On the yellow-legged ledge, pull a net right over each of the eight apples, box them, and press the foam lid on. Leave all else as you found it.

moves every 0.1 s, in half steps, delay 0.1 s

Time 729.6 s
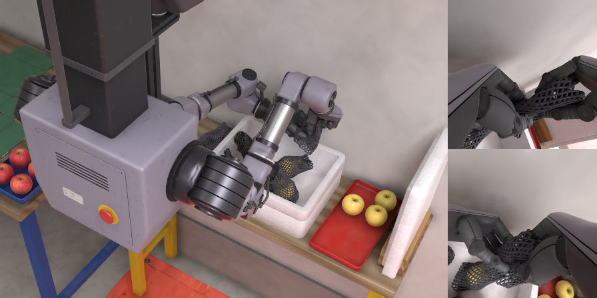C543 R577788572482598501561510579001t515539623i521556625m505554624r489541564l473538558e526780501 L574795575548512413417475450005t515464624i521444625m505445625r489459565l473462558e475759550

Rt501509497i499493498m500497499r500500497l500500498
Rt501506499i500495499m500498500r500500497l500500498
Rt500503499i500496499m500499500r500501497l500500498 Lt500499500
R501500498t500503500l500501498 Lt500507502i501492502m500492502
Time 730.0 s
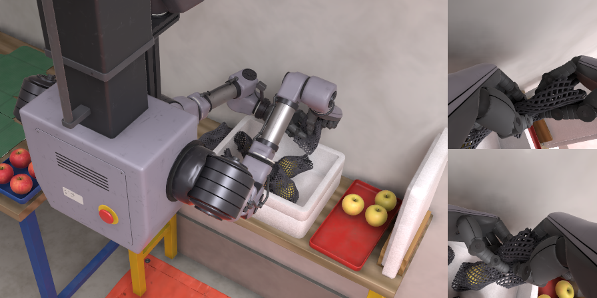C543 R577788572482598501561510579002t515538624i521556626m505554624r489541560l473538555e526780501 L574795575548512413417475450005t515464624i521444625m505445625r489459565l473462558e475759550

R503500497t500502500m500499500r500501500 Lt500523502i502476502m500475502l500501501
R504500495i500497499r500500502l500501500 Lt500535500i503466500m500466500r500501501
R504500493t500502499r500499503l500500502 Lt500530499i503472499m500474499
R509500484m500499500 Li502483498m500482498l500500501
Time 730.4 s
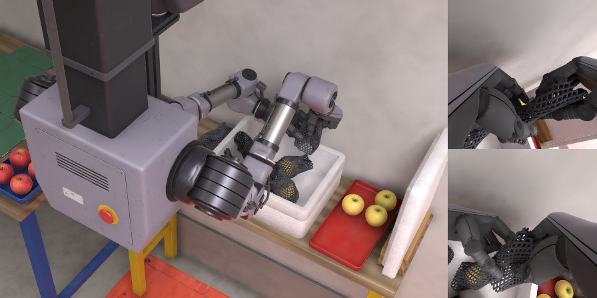C543 R578788572482598501561510579003t515537624i521555626m505555625r488541560l473539554e526780500 L574795575548512413417475450060t515490626i524416627m505417627r489460566l473463559e475759550

R514502473r500499502l500499502
R522502463t500502500r500500502l500499502 L490504505506502500500
R528502456500502500500r500500502 L479510513515506500500m500499500
R548506446497514495500i500498500 L463514524523510499500
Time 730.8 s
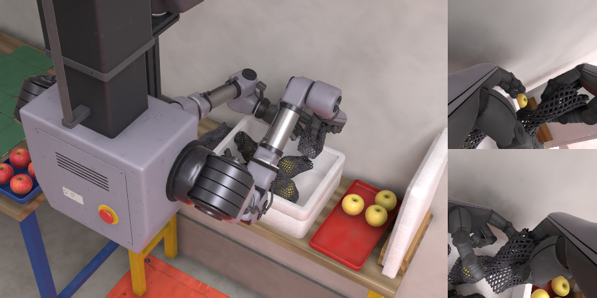C543 R581789566482598502561510579004t515536624i521555625m505555625r489540563l473538557e531783495 L573796576547514413416477450083t515502625i525405625m505405625r489460566l473463560e474760550

R571510440497526491500r500500501l500500501 L455514530530514497500
R587520441496534486500 L448516532536518498500
R591530448495536484500r500500501 L448516532536518498500
R586548457495536484500 L448516532536518498500
